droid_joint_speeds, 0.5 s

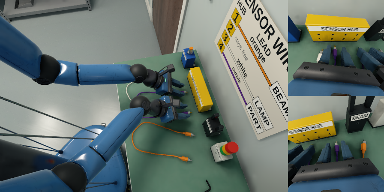R joints -33 9 70 128 47 71, 591 -36 36, 80 -17 -58, -21 -98 1, 34. L joints -13 6 73 18 -26 157, 618 61 36, 76 -31 -57, -39 -92 0, 34. Torso joints 802. Base. Camera 348 -236 777, 13 40 -91, 94 -35 -2

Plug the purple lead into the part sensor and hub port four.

[0.01, 0.05, -0.17, -0.08, -0.08, 0.11, 0.63, -0.01, 0.06, -0.18, 0.05, 0.12, -0.05, 0.64, 0.000, 0.000, 0.000, 0.000]
